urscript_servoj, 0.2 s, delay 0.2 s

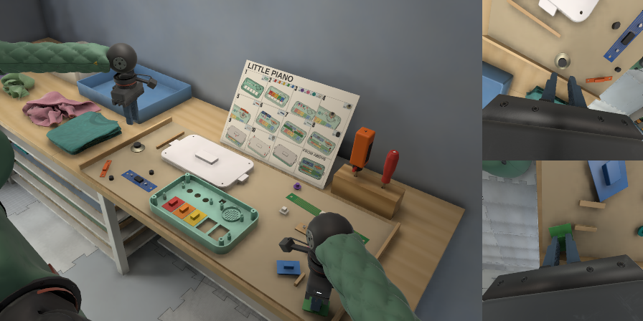R joints 113 77 -116 133 91 -84 122, 540 -371 33, 0 0 -100, 92 40 0, 13. L joints 123 72 -118 117 -80 89 -25, 645 431 129, 0 0 -100, -93 -38 0, 22. Torso joints 460. Camera 33 -596 802, 60 54 -59, 67 -74 1
servoj([1.9771, 1.3353, -2.0265, 2.3297, 1.5906, -1.4580, 2.1356]) # right
rq_move(225) # right
servoj([2.1530, 1.2497, -2.0632, 2.0486, -1.3913, 1.5450, -0.4337]) # left
rq_move(205) # left
set_torso([0.460])

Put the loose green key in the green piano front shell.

servoj([1.9951, 1.3377, -2.0012, 2.3299, 1.6224, -1.4874, 2.1332]) # right
rq_move(255) # right
